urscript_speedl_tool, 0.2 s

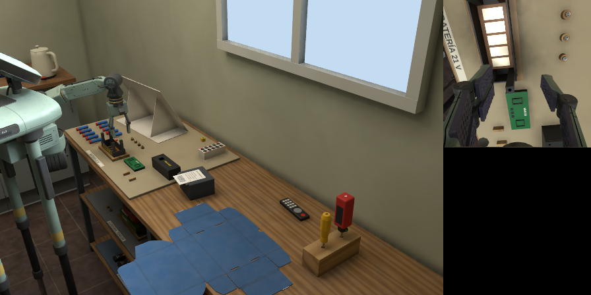R -499 850 1865, 0 100 0, 88 0 48, 61. Base. Camera 980, -1 45 89, 100 3 0

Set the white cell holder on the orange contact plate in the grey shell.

speedl(in_tool([-0.032, 0.263, -0.025, 0.00, -0.01, 0.86]), a=5)
rq_move(115)
set_base([0.000, 0.000, 0.00])
